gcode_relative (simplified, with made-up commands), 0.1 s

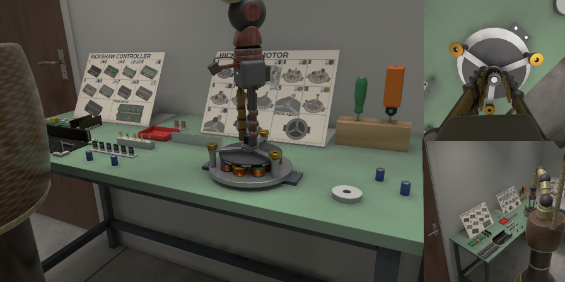R 61 -649 101, -1 0 -100, -100 -5 1, 31. Base. Camera -722 -466 361, 94 -11 -32, -13 -99 -5

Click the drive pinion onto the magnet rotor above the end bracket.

G91 G1 X0.0 Y0.4 Z0.2 A0.0 B0.0 C0.0 S22.2
